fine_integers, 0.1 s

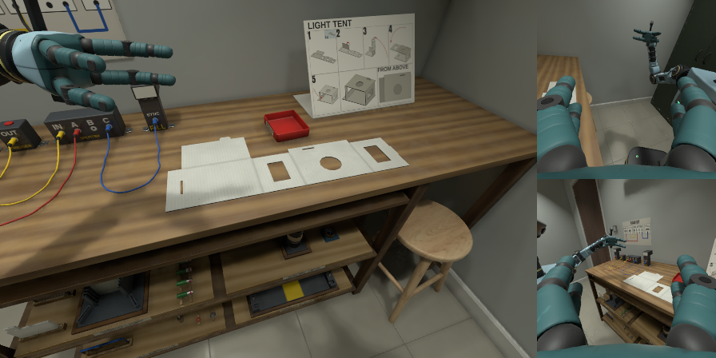R 324 -310 355, 28 95 11, 96 -26 -12, 112, tips 19 -66 131, 19 66 131, -19 66 131, -19 -66 131. L 390 239 318, 6 -100 -7, -98 -7 20, 112, tips 19 66 131, 19 -66 131, -19 -66 131, -19 66 131. Base. Head 13 43. Camera 132 18 427, 71 16 -69, 22 -98 0
32391,-30992,35460,-13526,-8986,-13856,11170,1856,-6586,13115,1857,6571,13121,-1857,6573,13120,-1857,-6571,13121,39034,23933,31849,13904,-10756,10742,11170,1858,6611,13104,1857,-6616,13100,-1857,-6616,13100,-1857,6614,13101,0,0,0,2203,7577

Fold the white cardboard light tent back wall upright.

35681,-30620,37159,-10878,-6614,-11923,11170,1856,-6583,13117,1857,6567,13123,-1857,6567,13123,-1857,-6567,13123,39031,23959,31843,13898,-10758,10751,11170,1858,6612,13103,1857,-6616,13100,-1857,-6616,13100,-1857,6616,13100,-5,-7,-2,2201,7574
